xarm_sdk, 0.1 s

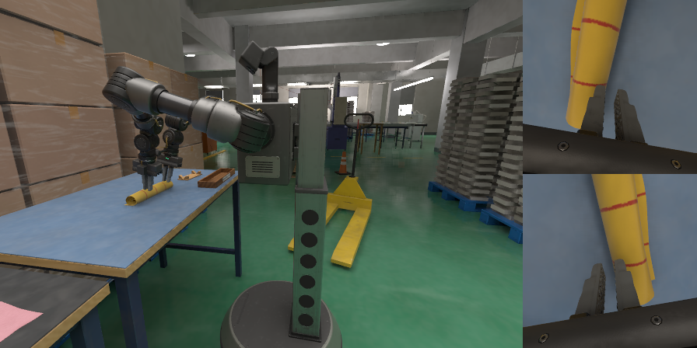R 577 -79 864, 20 12 -97, 98 -2 20, 13. L 578 60 864, 20 -12 -97, -98 2 -20, 13. Base. Camera -108 933 1156, 20 -95 -23, -98 -20 -1
right.set_servo_cartesian([577.3, -78.6, 863.9, 168.1, -6.7, 90.5])
right.set_gripper_position(101)
left.set_servo_cartesian([578.0, 60.0, 863.6, -168.1, -6.6, -92.3])
left.set_gripper_position(99)
base.move(0.0, 0.0, 0.0)

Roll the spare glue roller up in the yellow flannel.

right.set_servo_cartesian([581.8, -79.0, 846.7, 168.4, -6.7, 90.5])
left.set_servo_cartesian([582.5, 59.6, 847.4, -168.4, -6.6, -92.3])
